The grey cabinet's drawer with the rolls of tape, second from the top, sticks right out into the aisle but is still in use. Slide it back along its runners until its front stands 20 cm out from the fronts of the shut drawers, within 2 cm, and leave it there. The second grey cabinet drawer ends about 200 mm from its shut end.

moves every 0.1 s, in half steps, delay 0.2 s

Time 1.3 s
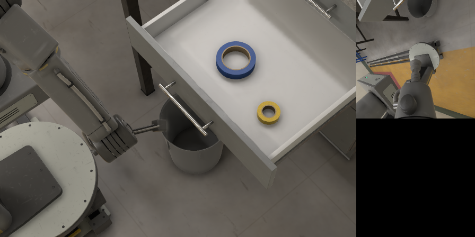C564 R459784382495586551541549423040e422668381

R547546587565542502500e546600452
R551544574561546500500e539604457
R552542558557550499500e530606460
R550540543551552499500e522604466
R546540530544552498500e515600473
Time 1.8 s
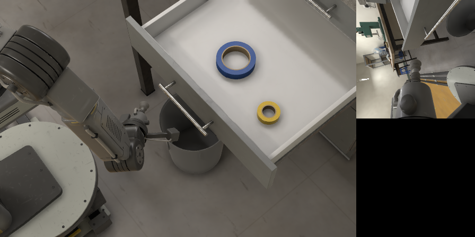C564 R471798406519542588516588455040e435694369

R540542516538552498500e508594477
R534542505531548499500e504584484
R527540498524542501500e501572490
R518534495520536502500e497562489
R511528494514530503500e496548493
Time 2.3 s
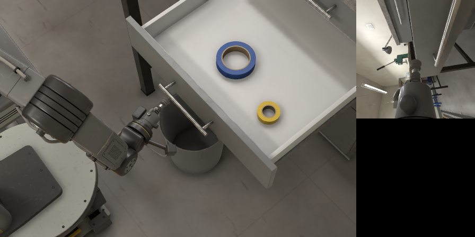C564 R483810414561507579503599489040e439721362

R507522496509522503500e499530499
R503512497e497516497
R500504500500504500500e499506499
hold
hold
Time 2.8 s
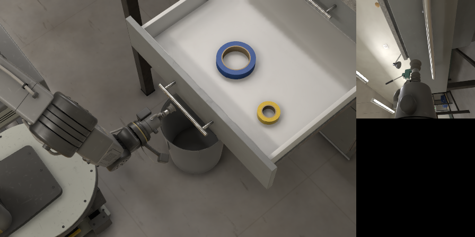C564 R486817412578500563500600500040e439732360

hold
R513500510
R529500522
R537500530
R540500530
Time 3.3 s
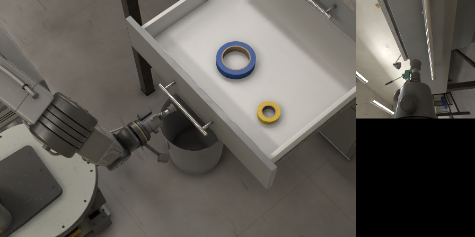C564 R487817413578500562500600500040e439733361

R536500529
R530500524
R523500519
R519500515
R520500514
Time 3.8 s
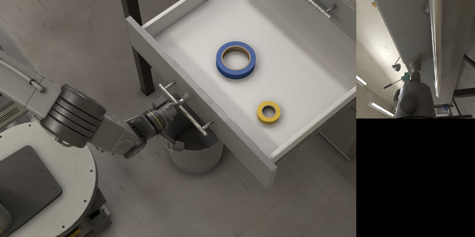C564 R497817421578500562500600500040e443734366

R526500519
R537500528
R552500539
R563500550
R573500557
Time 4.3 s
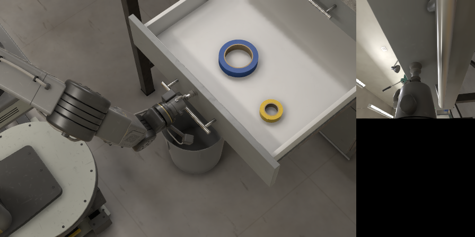C564 R504817426578500562500600500040e445735370

R577500561
R577498561
R577498561
R576498559
R569500555
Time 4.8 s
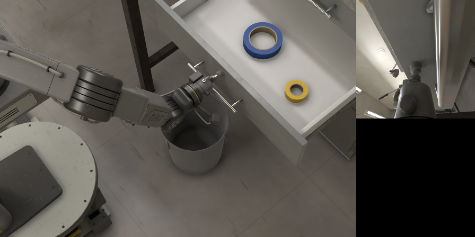C564 R522817441578500562500600500040e451741383

R559500548
R546500536
R534500528
R522498518
R512500511
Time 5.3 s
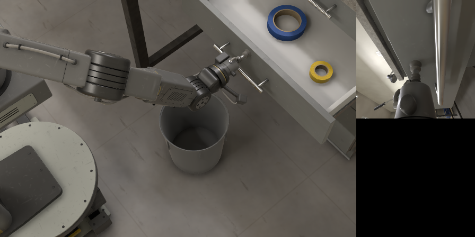C564 R539817454578500562500600500040e453748398

R506500506
hold
hold
R487500490
R471498478
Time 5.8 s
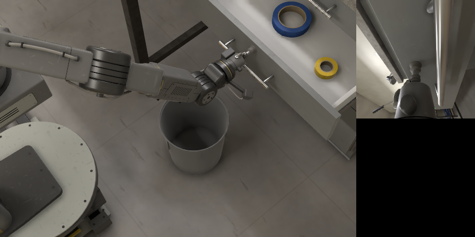C564 R543817457578500562500600500040e453750401

R453496463
R438492452
R430484443
R430478443
R441476452
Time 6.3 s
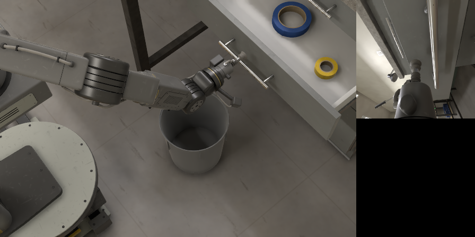C564 R533816449578500562500600500040e453744391

R456480465
R476488482
hold
hold
hold
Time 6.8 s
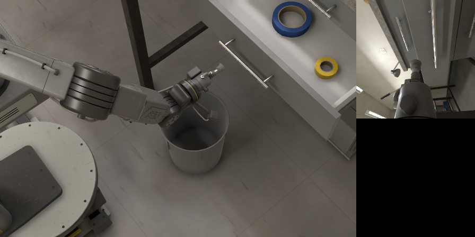C564 R519811438578500562500600500040e450734379

hold
hold
hold
hold
hold
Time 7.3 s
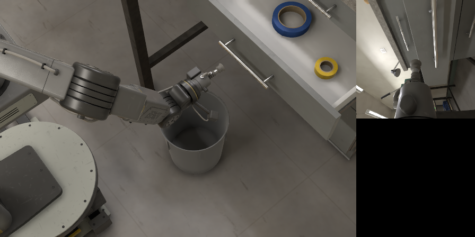C564 R519811438578500562500600500040e450734379

hold
hold
hold
hold
hold
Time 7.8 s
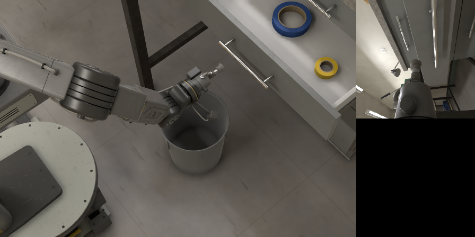C564 R519811439578500562500600500040e450734379

done
